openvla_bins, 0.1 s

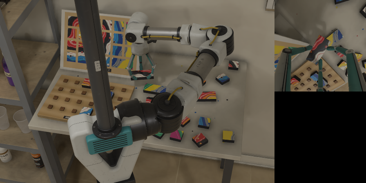R 21 -78 1892, 6 71 70, 5 70 -71, 57, tips 0 -39 199, 28 17 199, -28 17 199. Base. Camera 1356, -6 -71 -70

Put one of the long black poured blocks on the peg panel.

115 132 125 126 109 110 62 128 128 128 128 128 128 128 128 128 128 128 128
